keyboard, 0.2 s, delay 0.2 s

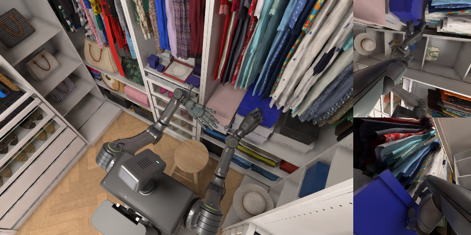R 452 1108 680, 81 19 56, 11 -98 18, 12, tips 20 35 127, 21 77 129, 7 52 76, -11 49 68, -26 49 61. L 90 1016 606, 8 -49 -87, -80 -56 24, 36, tips 66 -123 88, 32 -171 115, 5 -182 121, -21 -172 116, -47 -144 104. Camera 2107, -4 86 51, 100 5 0

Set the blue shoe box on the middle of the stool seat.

R> a4 r2 s5 x12 thumb 0 1 0 L> little -1 -2 -2
